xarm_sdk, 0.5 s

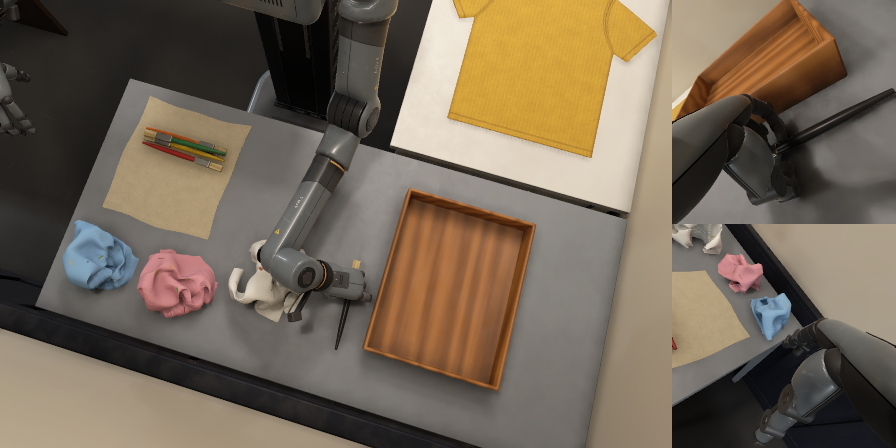R 407 -409 201, 0 0 -100, 91 42 0, 96, tips 17 -13 122, 29 106 123, 6 107 125, -18 107 121. L 564 345 3, 0 1 -100, 21 -98 -1, 14, tips 18 -25 107, 26 -68 109, 6 -44 75, -13 -40 67. Base. Camera 647 347 1165, -19 -6 -98, -30 95 0
right.set_servo_cartesian([407.0, -409.0, 201.4, -179.8, -0.3, 115.0])
right.set_gripper_position(850)
right.move_thumb(16.9, -12.7, 121.9)
right.move_index(29.1, 106.0, 123.5)
right.move_middle(5.6, 107.0, 124.6)
right.move_ring(-18.0, 106.8, 121.1)
left.set_servo_cartesian([564.0, 344.6, 3.3, -179.6, -0.3, 12.4])
left.set_gripper_position(127)
left.move_thumb(17.6, -25.0, 107.5)
left.move_index(25.9, -67.8, 108.6)
left.move_middle(5.6, -43.8, 74.9)
left.move_ring(-13.1, -40.4, 66.8)
base.move(0.0, 0.0, 0.0)

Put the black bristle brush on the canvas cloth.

left.set_servo_cartesian([563.6, 346.5, 0.4, -179.6, -0.3, 12.4])
left.set_gripper_position(129)
left.move_thumb(17.5, -25.0, 107.3)
left.move_index(25.9, -67.4, 108.7)
left.move_middle(5.6, -43.9, 74.7)
left.move_ring(-13.2, -40.5, 66.7)
